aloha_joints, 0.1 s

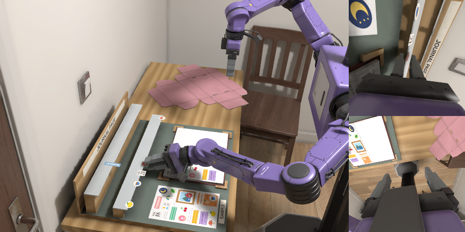R joints 143 24 58 96 106 100 -156, 459 -80 285, 0 0 -100, 0 -100 0, 94. L joints 66 57 95 95 -7 45 161, 700 289 64, 92 0 -38, 38 0 92, 19. Torso joints 725. Base. Camera 455 1256 919, 14 -82 -55, -98 -18 2
[1.155, 0.989, 1.663, 1.658, -0.117, 0.780, 2.816, 0.20, 2.494, 0.420, 1.013, 1.667, 1.841, 1.753, -2.728, 1.00, 0.725, 0.000, 0.000, 0.000]

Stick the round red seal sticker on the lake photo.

[1.163, 0.979, 1.662, 1.639, -0.103, 0.774, 2.809, 0.20, 2.494, 0.420, 1.013, 1.667, 1.842, 1.753, -2.728, 1.00, 0.725, 0.000, 0.000, 0.000]
